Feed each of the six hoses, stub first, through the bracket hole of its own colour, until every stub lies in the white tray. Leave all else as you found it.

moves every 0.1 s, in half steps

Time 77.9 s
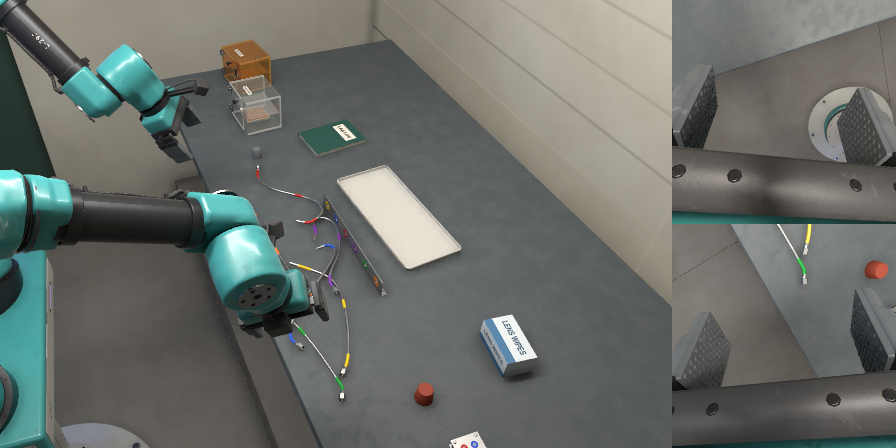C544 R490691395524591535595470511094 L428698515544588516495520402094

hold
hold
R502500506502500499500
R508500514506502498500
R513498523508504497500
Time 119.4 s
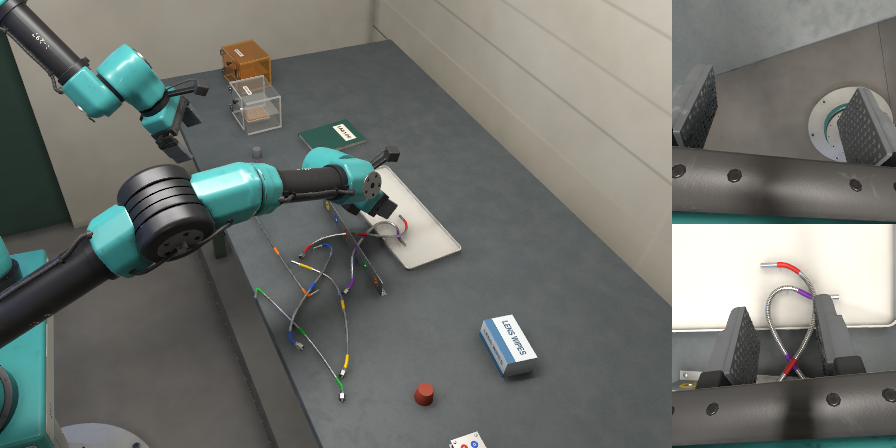C544 R530720494558573536558495418044 L428698515544588516495520402094

R409506444483478528500
R412514447486478528500
R417526450487478525500
R441552462491484517500
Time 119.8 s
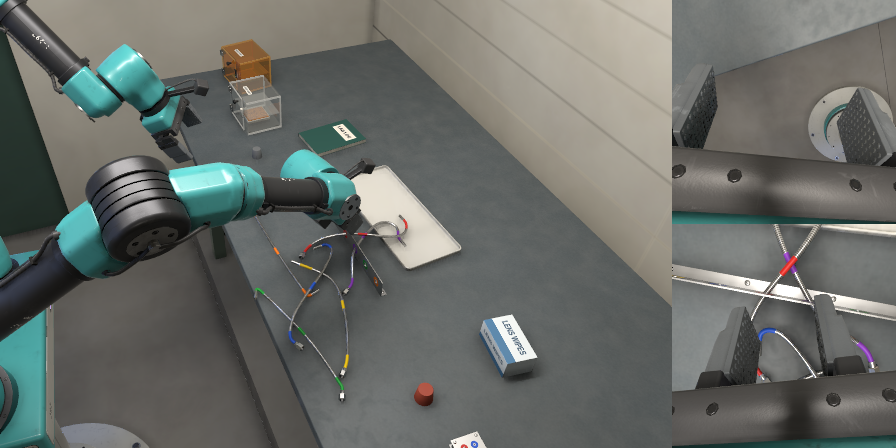C544 R511723483537586535571498429044 L428698515545588516495520402094

R471574482496492511500
R491562494
R496524498
hold
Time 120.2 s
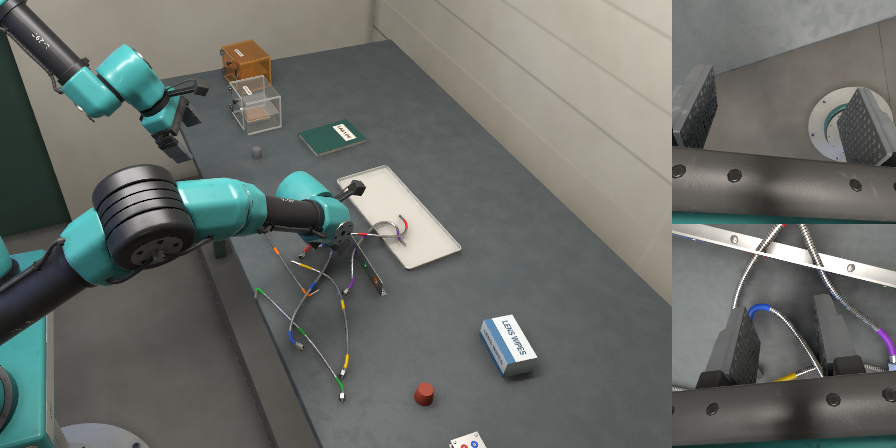C544 R507733480532588534573500432044 L428698515544588516495520402094

hold
R503518510497484490474
R503536518494472482500
R500540513495478486500
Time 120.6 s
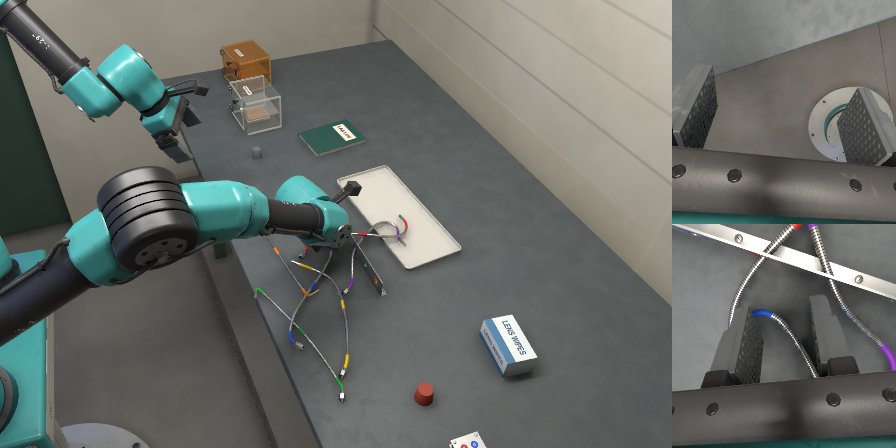C544 R507737482534587536580494440034 L428698515544588516495520402094

R498530504
R500516500
hold
hold
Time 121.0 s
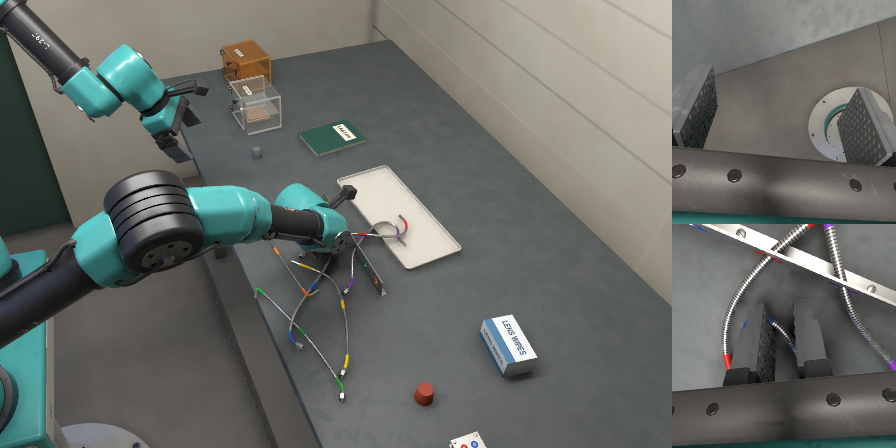C544 R507741482535586537582491443018 L428698515545588516495520402094

R500504500500500500482
hold
hold
hold
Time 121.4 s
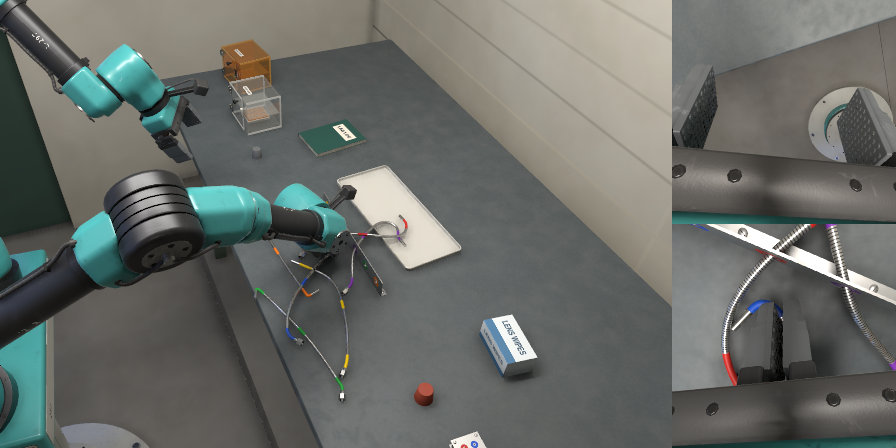C544 R507741483535586537582492443005 L428698515545588516495520402094

hold
hold
R498490484
R494472466500502500500
R492436460502508499500
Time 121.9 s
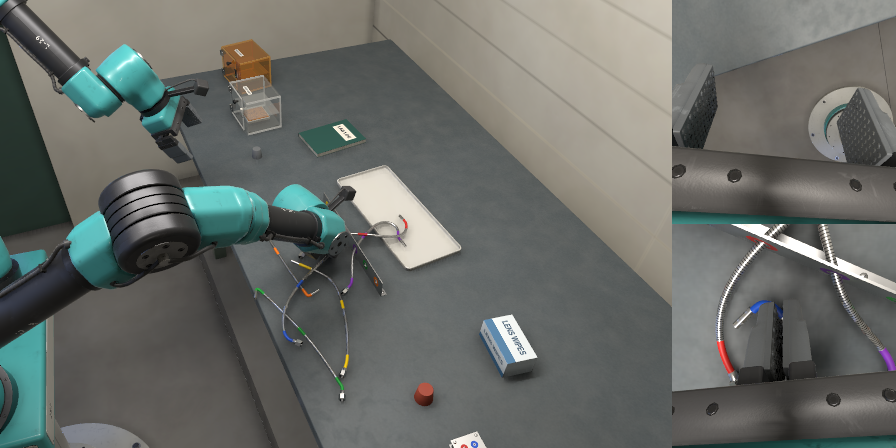C544 R506738479535586537581491442005 L428698515545588516495520402094

R491412462502514499500
R490398460503516500500
R488400461503514500500
R490396460503514500500
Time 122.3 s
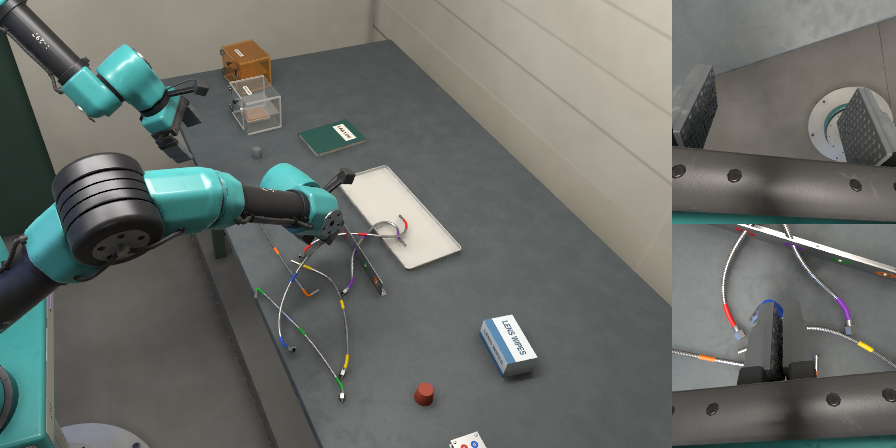C544 R504718470539585535575492434005 L428698515544588516495520402094

R491396459502514499500
R493400455503516498500
R492404450503516498500
R495406444505514496500
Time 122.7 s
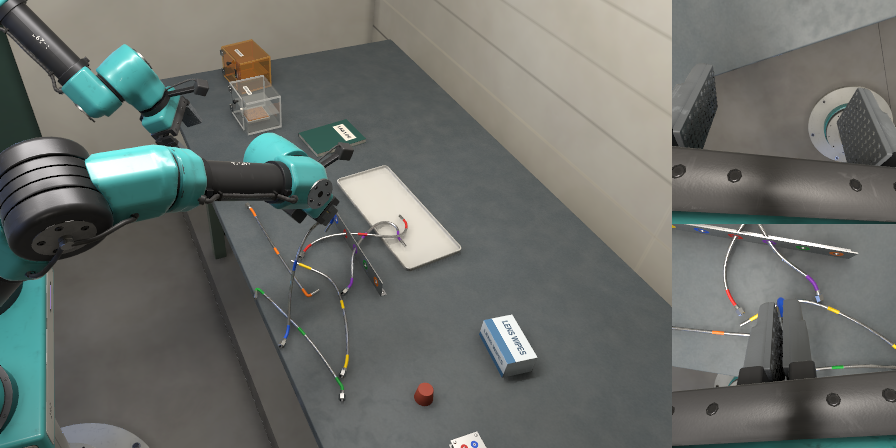C544 R502696461545584532567493426005 L428698515544588516495520402094

R494406439504514495500
R495410438505514494500
R495410444505514494500
R497420482507510492500
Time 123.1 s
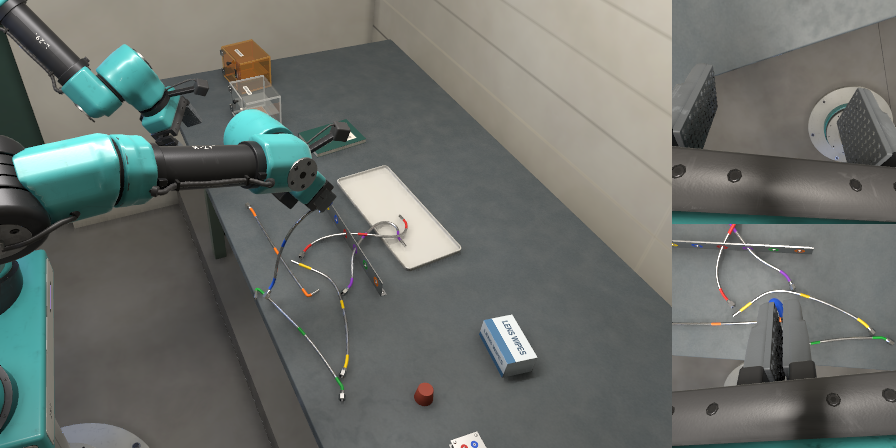C544 R501676448551580530558493419005 L428698515545588516495520402094

R494436532508506491500
R497462575508502491500
R498484600508498494500
R500498608508496494500
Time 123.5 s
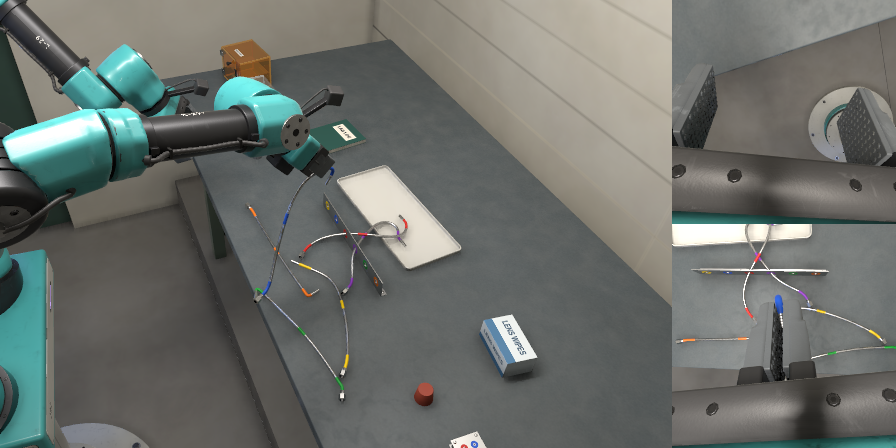C544 R500666461556576534556495417005 L428698515544588516495520402094

R497498608508496494500
R497498611508496494500
R498498610508496494500
R498498610508496494500
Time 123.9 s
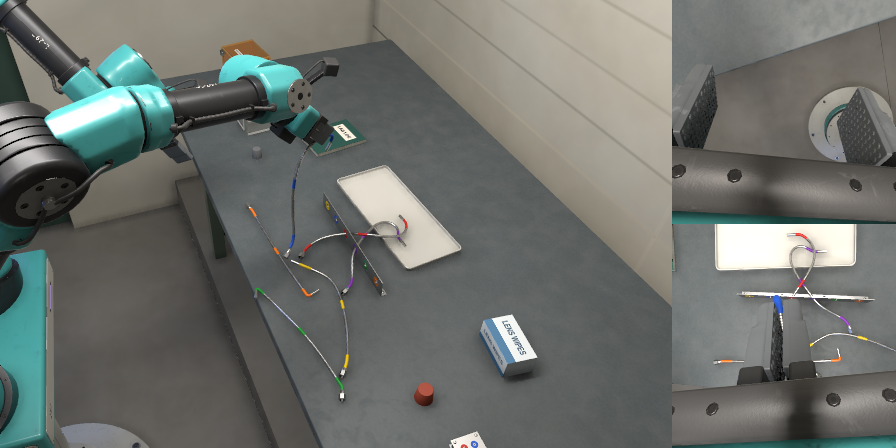C544 R500666485558571539558497419005 L428698515544588516495520402094

R499496607508496494500
R497496608507496492500
R497498611507496492500
R498498610508496494500
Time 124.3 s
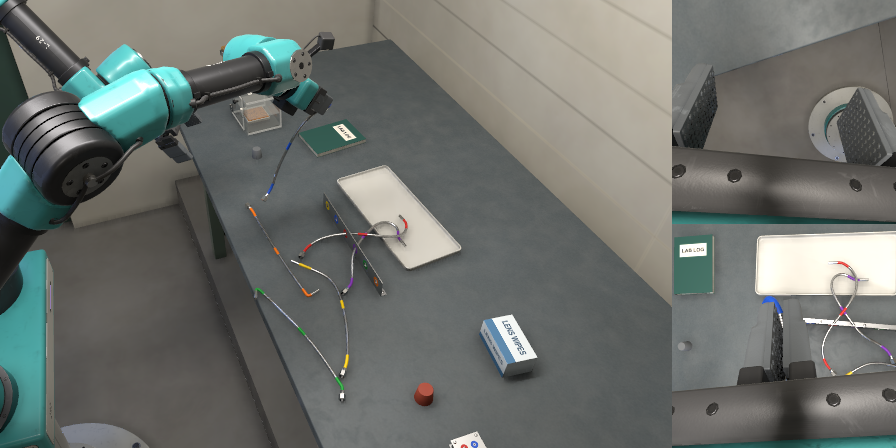C544 R499665508560566544561498420005 L428698515544588516495520402094

R499498601508496494500
R499500564
hold
R500498500502500499500
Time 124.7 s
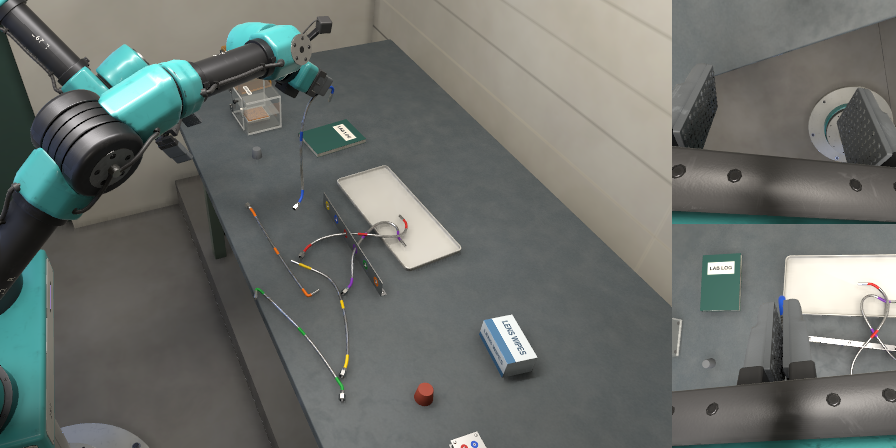C544 R499665522561563548562499421005 L428698515544588516495520402094

hold
hold
hold
R501506544503498498500
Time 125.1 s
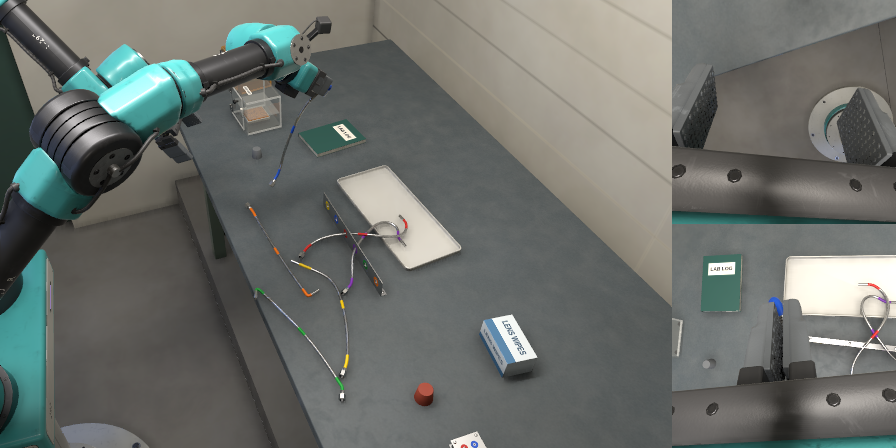C544 R499665522562563548562499421005 L428698515544588516495520402094

R501512590505496496500
R500526608504496495500
R503530603505496494500
R503542603506498495500
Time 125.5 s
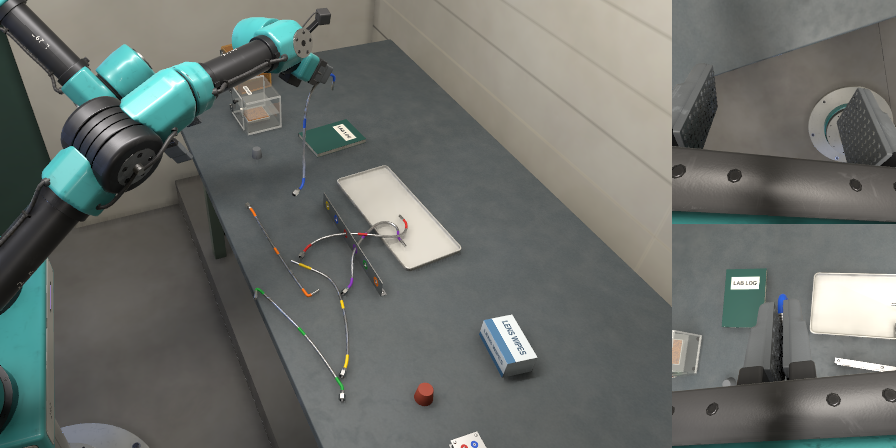C544 R499670543562559552564500423005 L428698515544588516495520402094

R506544591506502501500
R506546548507518515500
R504544499509534531500
R504534462508542537500
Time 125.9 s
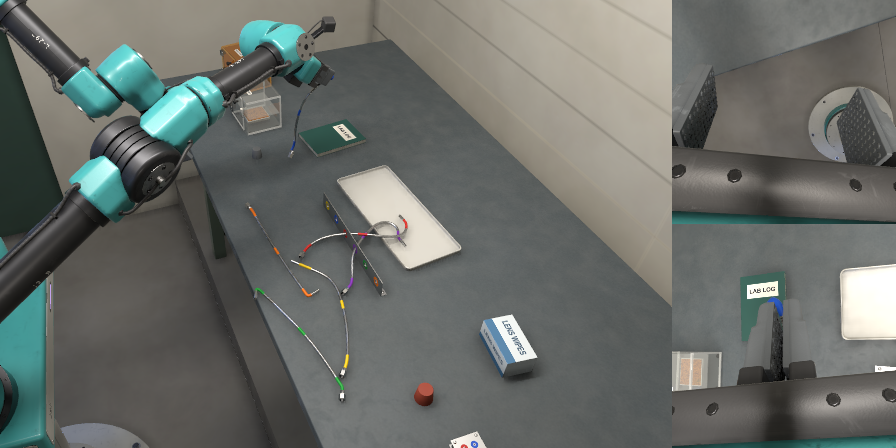C544 R500679554561563547553511416005 L428698515544588516495520402094

R503534448506546538500
R501528439506550534500
R499530440503550530500
R498532438503552528500
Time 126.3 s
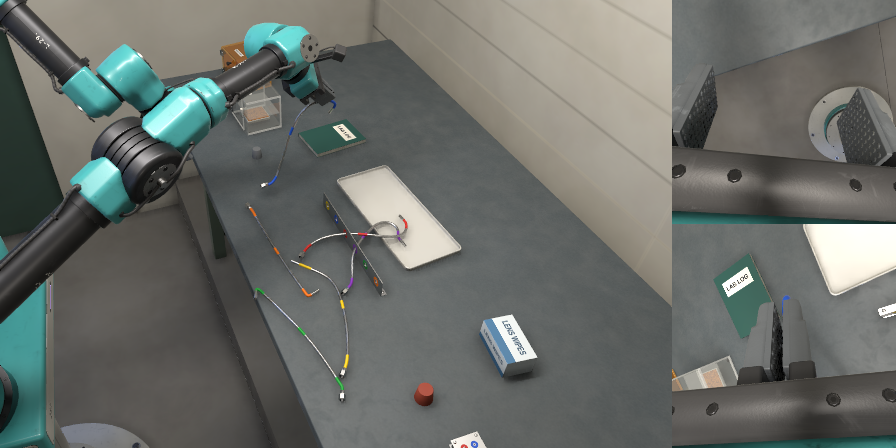C544 R501686542557577529516524404005 L428698515545588516495520402094

R497540437503554528500
R496542435503554523500
R496548435500556520500
R493558435499558516500
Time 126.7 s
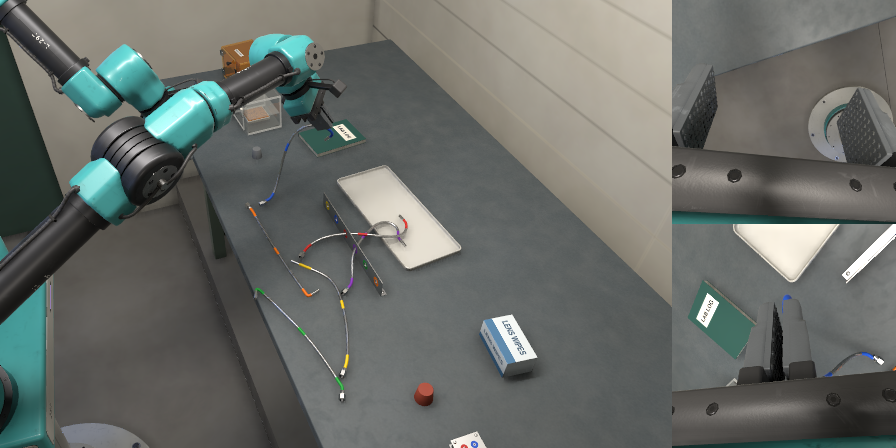C544 R500695528551586508472526408005 L428698515545588516495520402094

R492570433498558514500
R491574432499558511500
R490578434498560507500
R488572439498560504500
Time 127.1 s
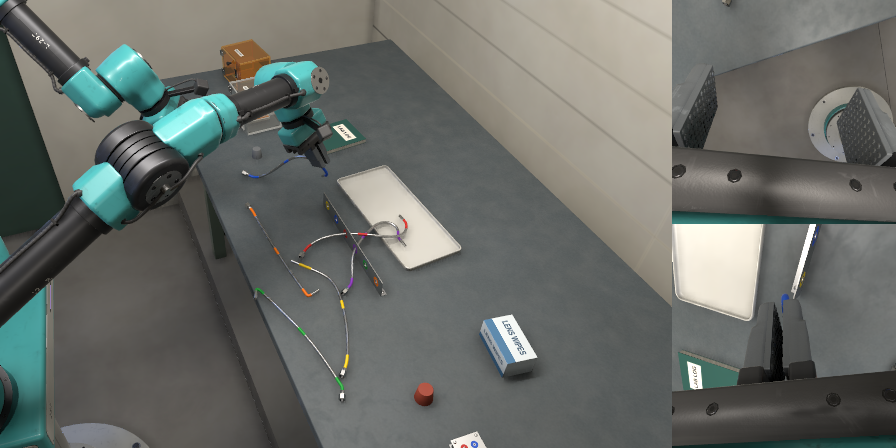C544 R498711513543589487433522429005 L428698515545588516495520402094

R489562446498558504500
R491554452500560503500
R490550460498560501500
R490546470497556500500
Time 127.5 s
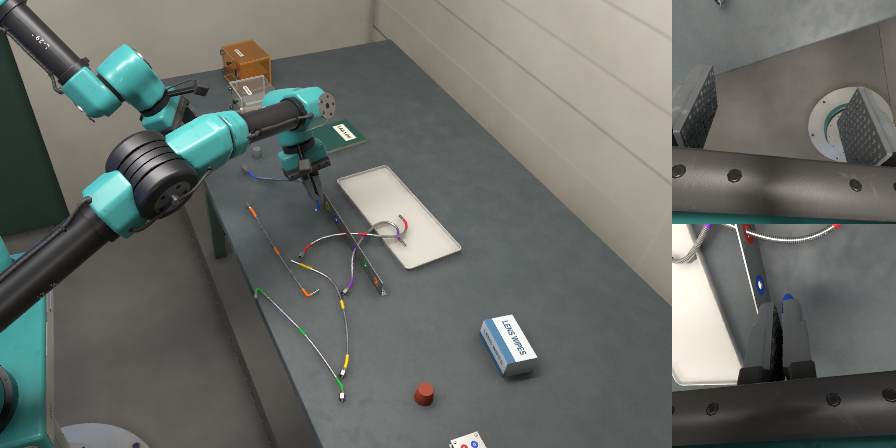C544 R496723503532590469408520466005 L428698515545588516495520402094

R490546477499554498500
R492548486500548500500
R495542496500538500500
R496526501498520501500
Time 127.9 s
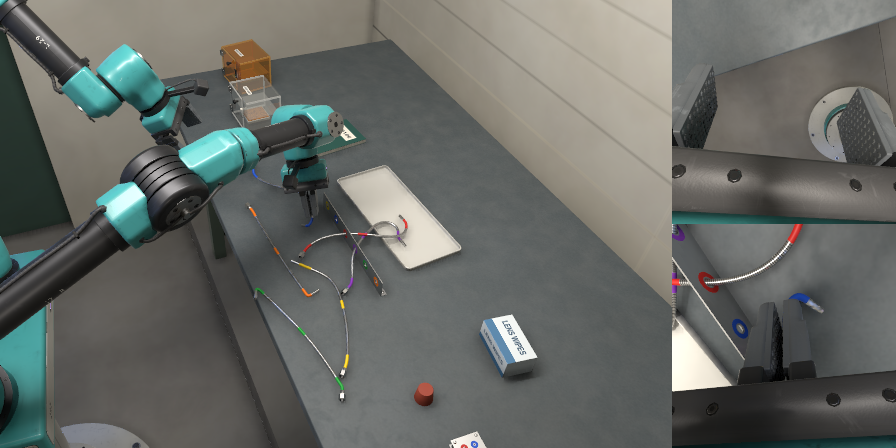C544 R494733499519590460402521499005 L428698515544588516495520402094

R498510501
hold
R500500500500500500500
hold
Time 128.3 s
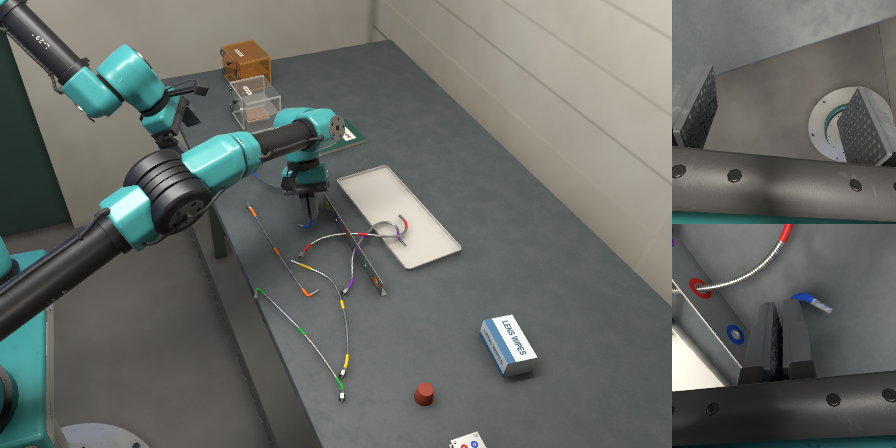C544 R494734499518589459402520502005 L428698515544588516495520402094

R500500500
hold
R498486501502502499500
R492448503506508498500
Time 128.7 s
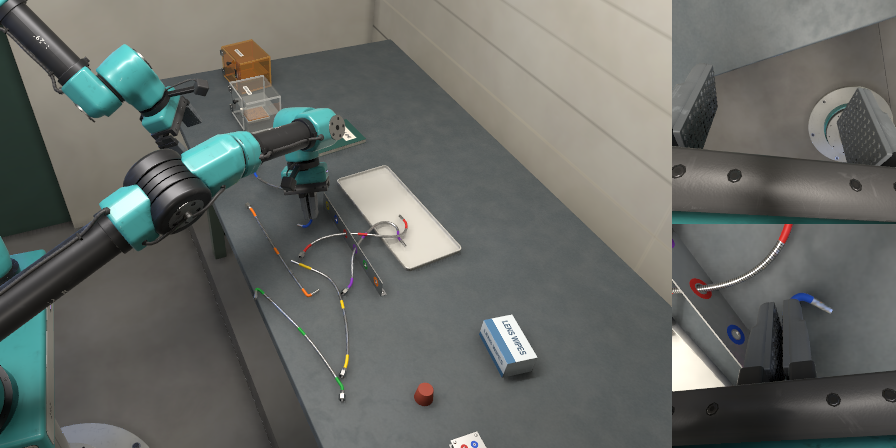C544 R494733500518589459402521503005 L428698515544588516495520402094

R488414507509514498500
R484400509507516500500
R483402508507514500500
R485404507507514500500
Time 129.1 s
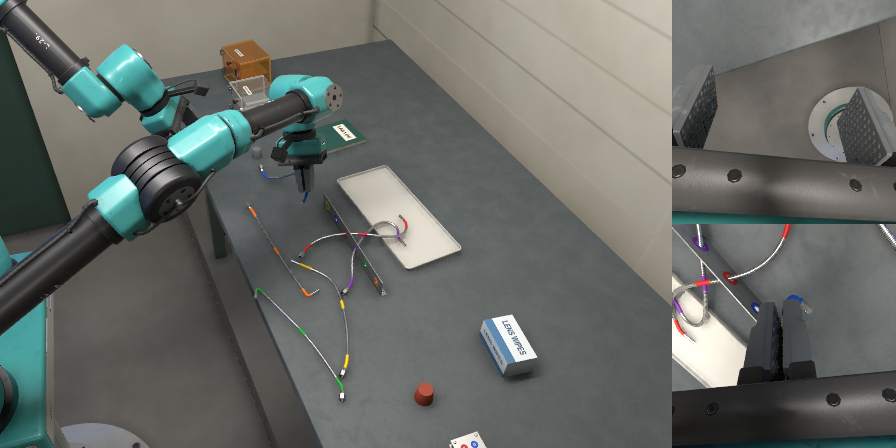C544 R491713501515592463403521514005 L428698515544588516495520402094

R488408507506514501500
R487428510505512504500
R492464506500506507500
R504530502494494512500
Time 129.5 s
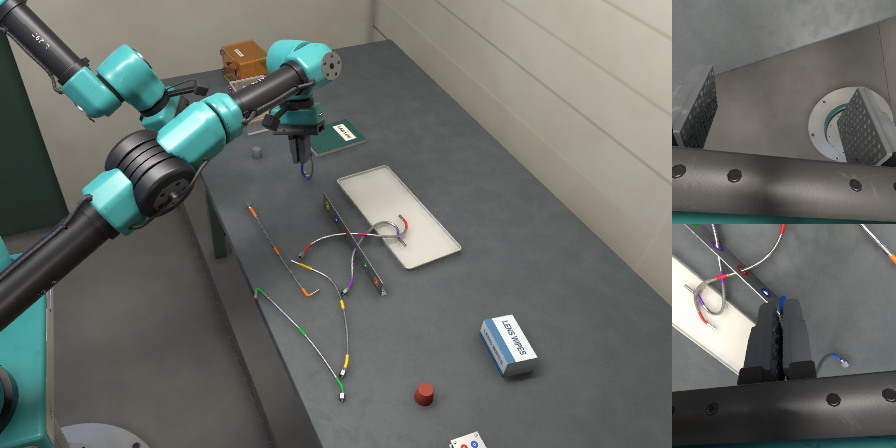C544 R488698503510593465404518523005 L428698515545588516495520402094

R512582499489482516500
R512598493487474515500
R510584493484466512500
R507566490480456507500
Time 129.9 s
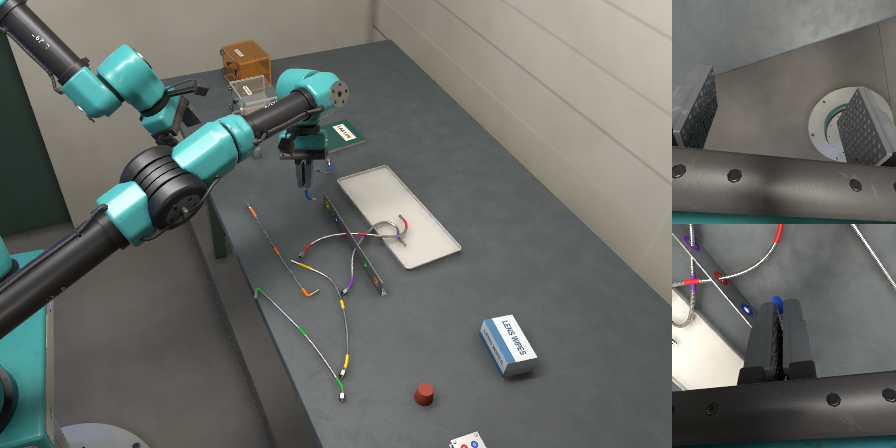C544 R490716502507590457400509503005 L428698515544588516495520402094

R506552488478452504500
R506542488474454502500
R506542491472464496500
R506544495475486487500
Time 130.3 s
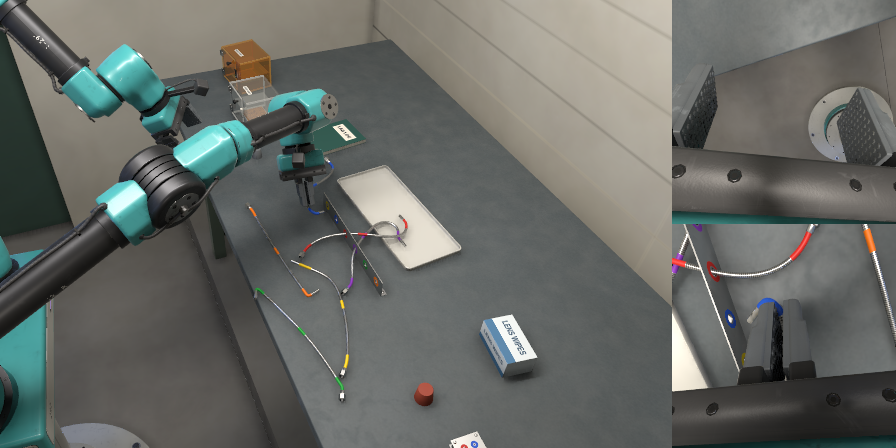C544 R492726499522581445405505470005 L428698515544588516495520402094

R507546500481506479500
R508544501487522473500
R507532502492524473500
R502518503496514485500
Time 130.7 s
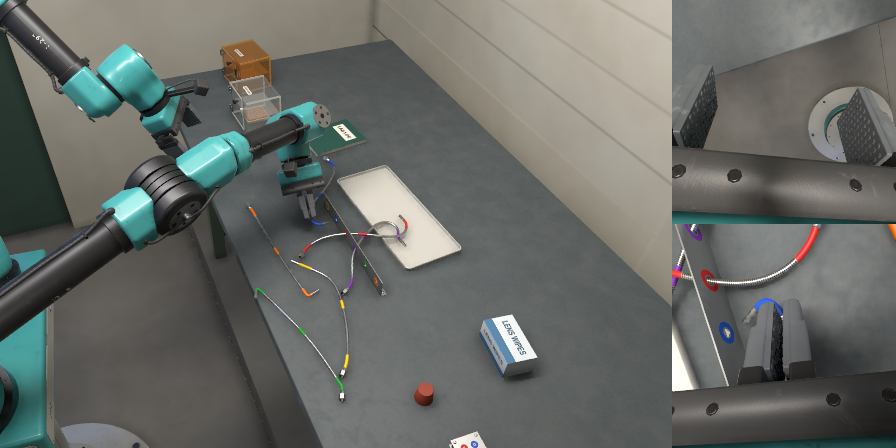C544 R493735499528570434404519479005 L428698515544588516495520402094

hold
hold
hold
hold
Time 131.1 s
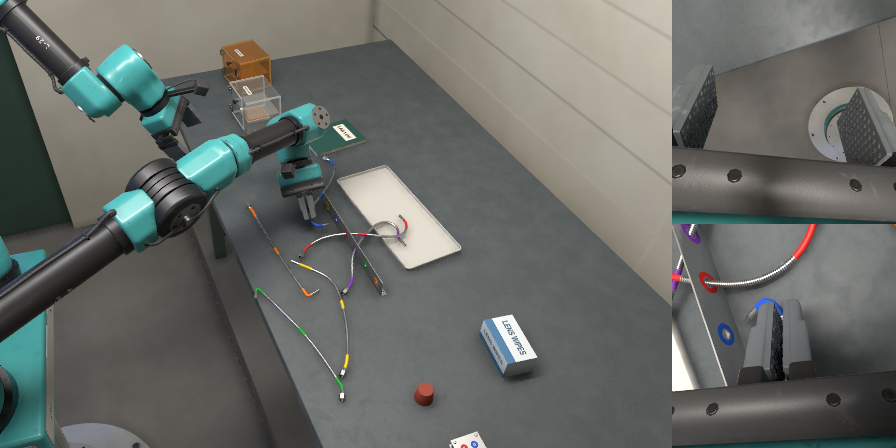C544 R493736499528569433404521481005 L428698515544588516495520402094

R504498505498500497500
R507496510496498491500
R508496514494498489500
R509496511494498489500
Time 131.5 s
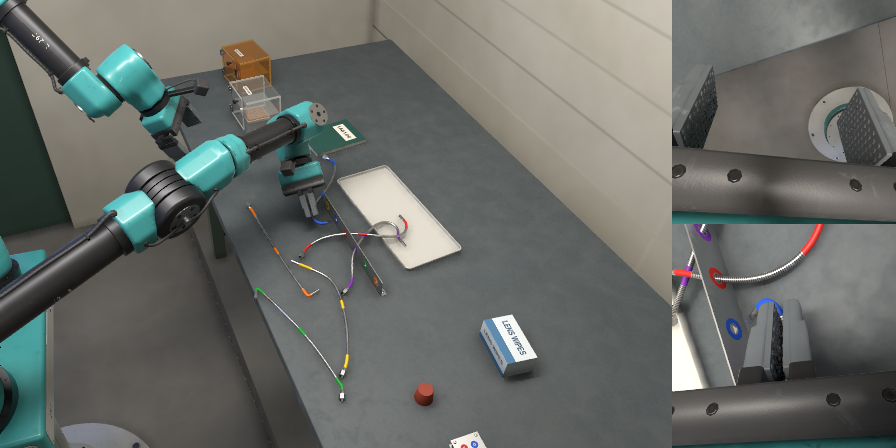C544 R495735501532566432405525480005 L428698515544588516495520402094

R505498506
hold
hold
hold
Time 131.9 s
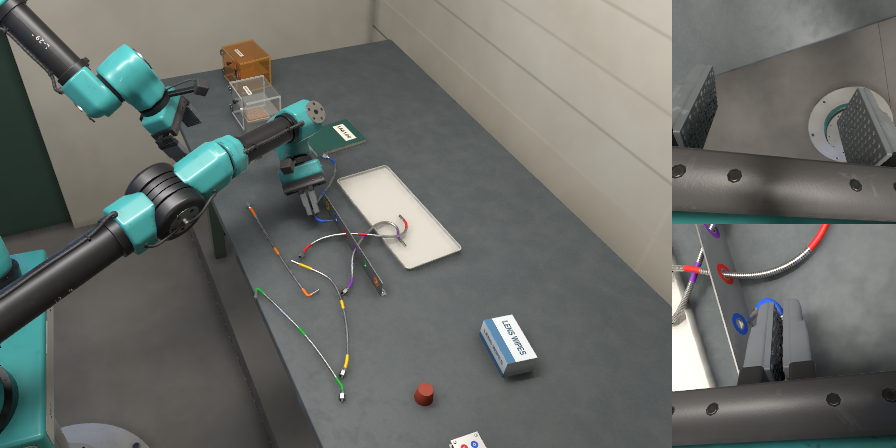C544 R495735502534564431406528479005 L428698515544588516495520402094

R507498502501500494500
R514500505501500489500
R513504507502500486500
R511508511503500485500
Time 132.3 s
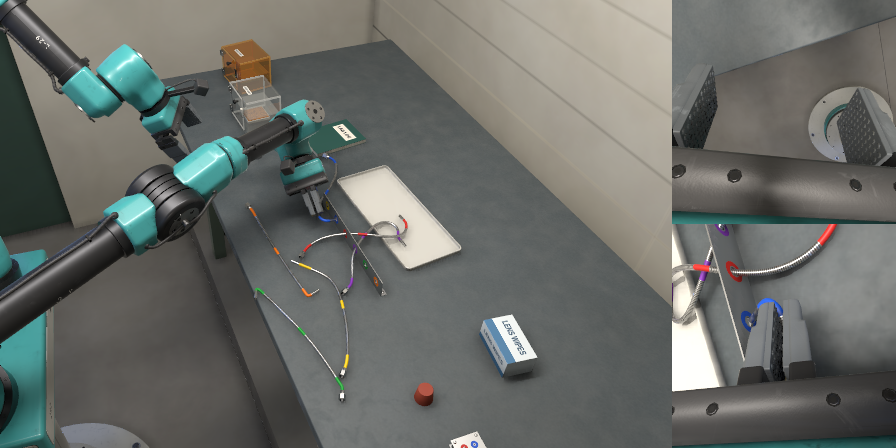C544 R497735503538562432408534480005 L428698515544588516495520402094

R508512514505500484500
R508516514503498485500
R510510510500484497500
R512502506497472510500
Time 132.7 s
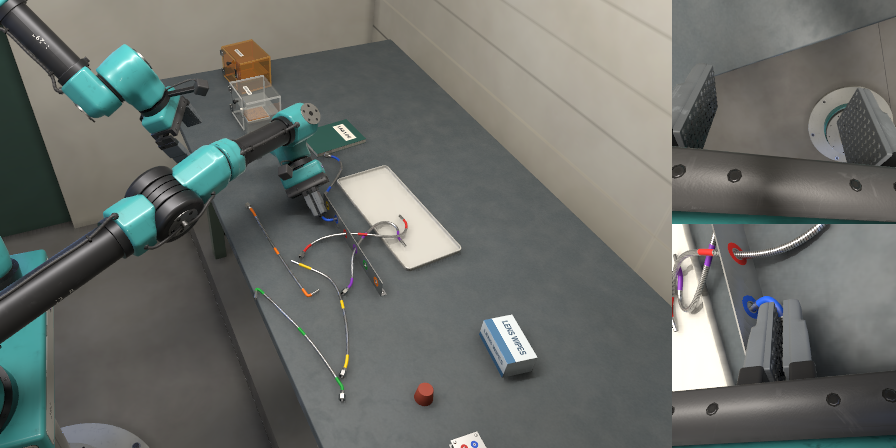C544 R499738506546560435412542476005 L428698515544588516495520402094

R512496499495468516500
R508500497493470518500
R505500496496482511500
R502500499
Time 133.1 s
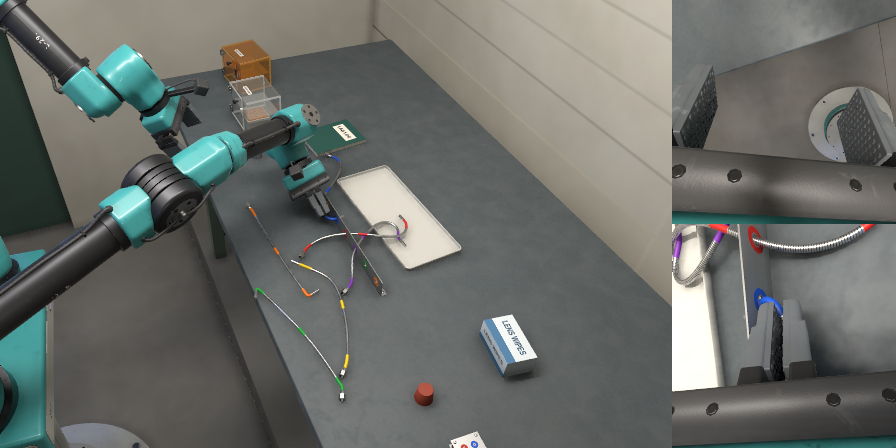C544 R501737505552563442415531458005 L428698515545588516495520402094

hold
hold
R500500500500500500510
hold
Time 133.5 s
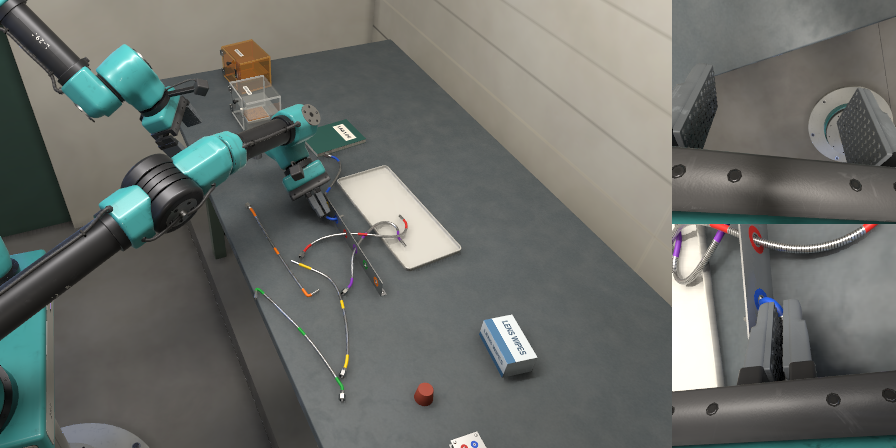C544 R501737505552563442415531457009 L428698515544588516495520402094

hold
hold
hold
hold
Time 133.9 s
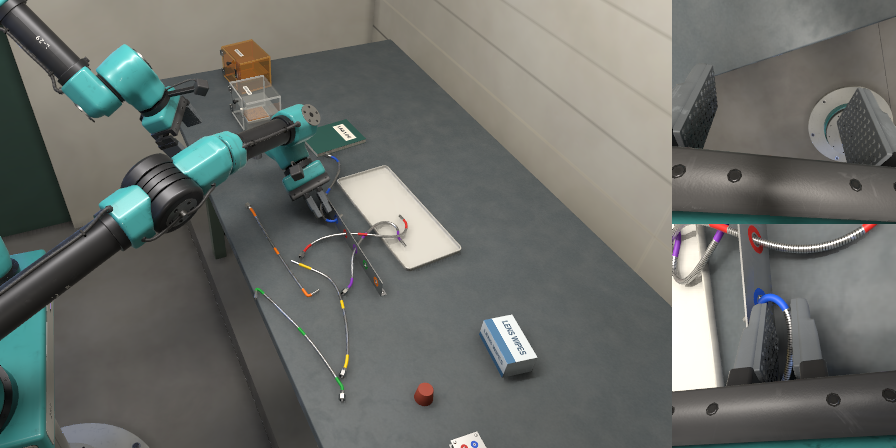C544 R501737505552563442415531457014 L428698515544588516495520402094

R500470500
R502446499500498503500
R507448500499486518500
R513472497497474532500
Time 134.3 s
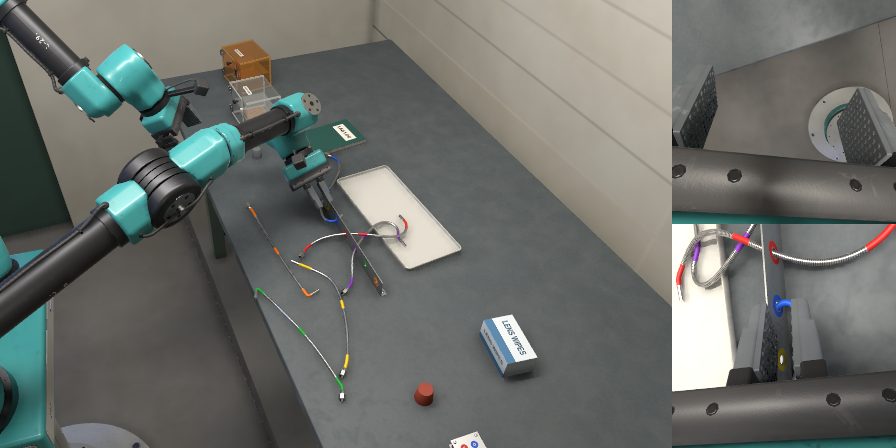C544 R502729505551566444415526453015 L428698515544588516495520402094

R518486497496466538500
R517498499498464540500
R517500499499462538500
R516502498501460537500
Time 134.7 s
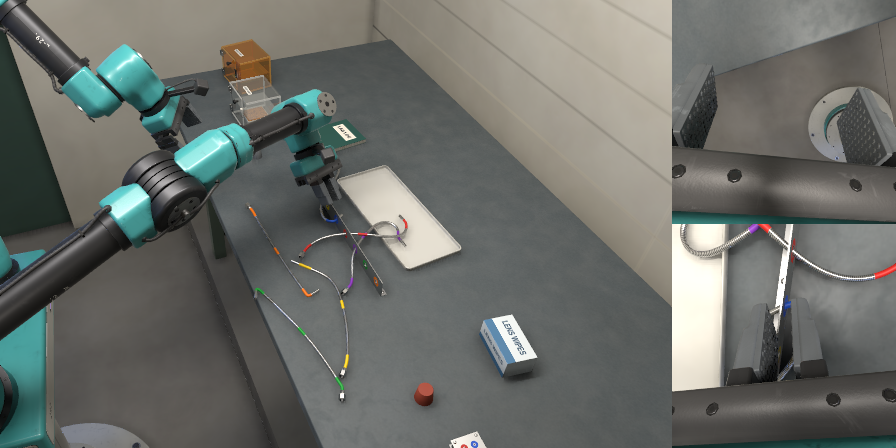C544 R505727505543578455427501432015 L428698515545588516495520402094

R516504498500458536500
R516506501501456534500
R516506501504456532500
R514504502506454531500
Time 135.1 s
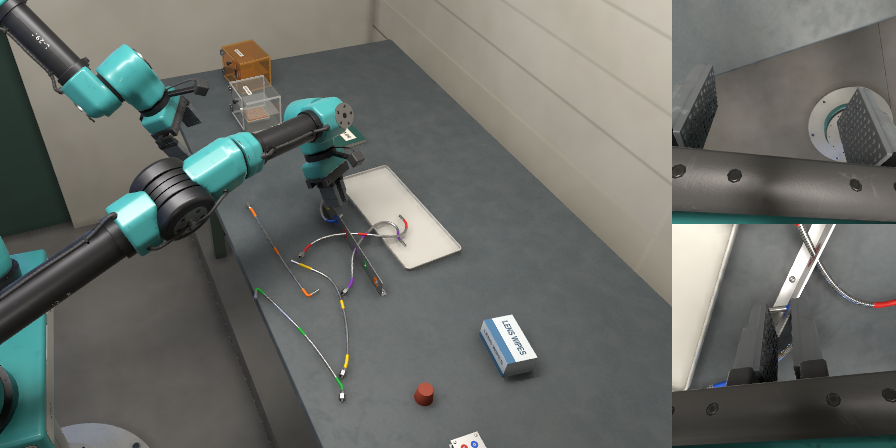C544 R509728505534589468454486412015 L428698515545588516495520402094

R512506503506454528500
R512506503508454527500
R511506501508452524500
R511506501510452523500
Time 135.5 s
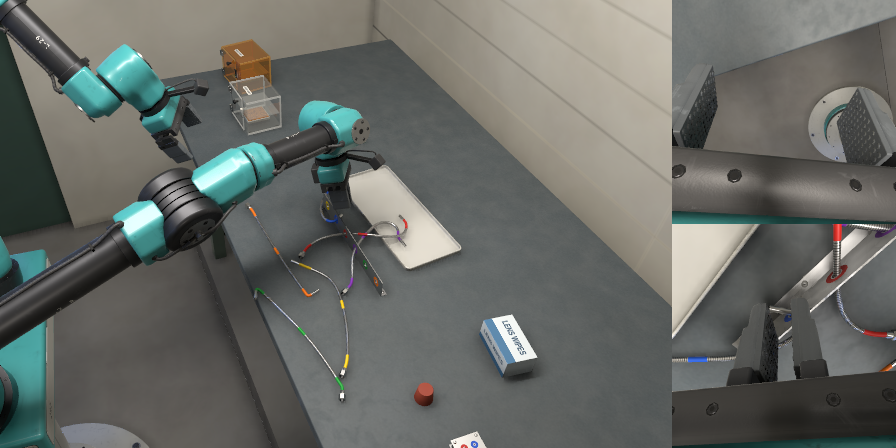C544 R511730505524596483491485402015 L428698515545588516495520402094

R510504503511452521500
R510506503512450519500
R508504504513448517500
R507502502514454515500
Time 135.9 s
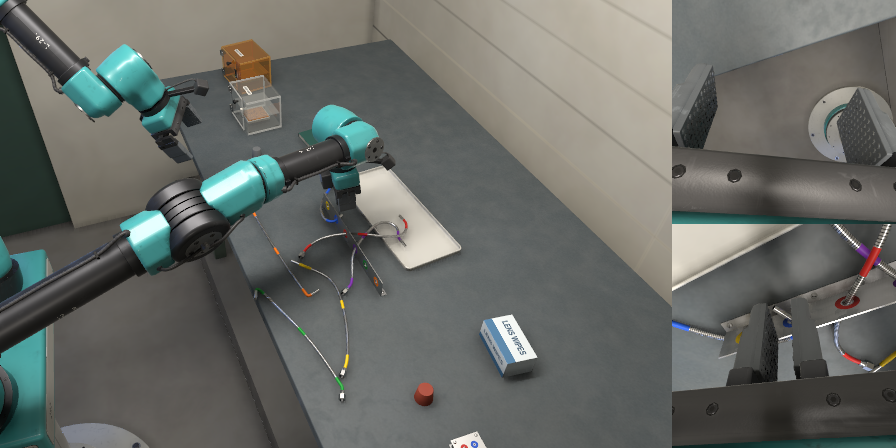C544 R513730506512599498530495405015 L428698515545588516495520402094

R503502500510472510500
hold
R502502499500498500500
hold
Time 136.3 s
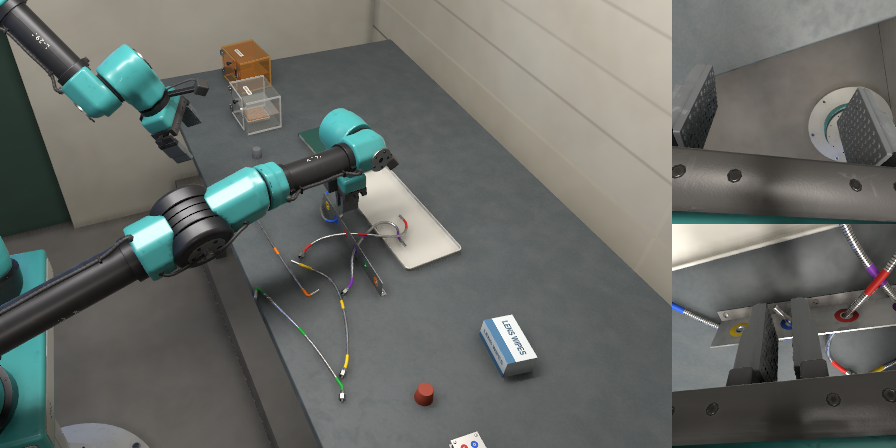C544 R514731506508600504542500409015 L428698515545588516495520402094

R500500500
R500500500500500500520
hold
hold
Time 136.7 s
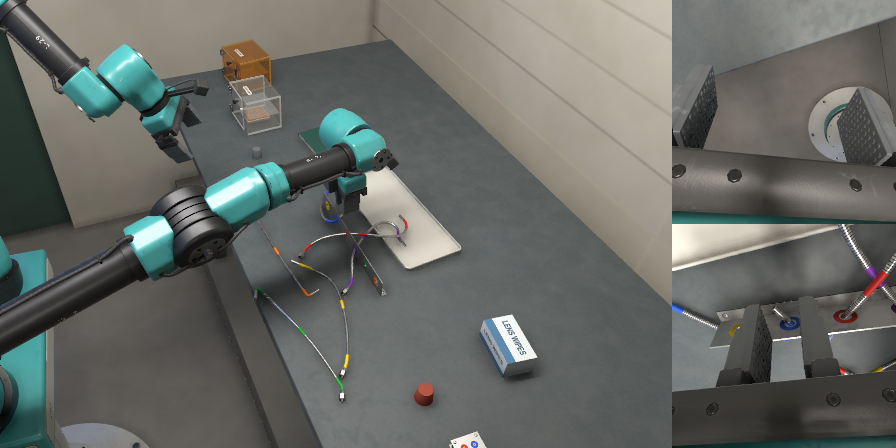C544 R514731506508600504542500409029 L428698515544588516495520402094

hold
hold
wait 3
R500520503
R500540503
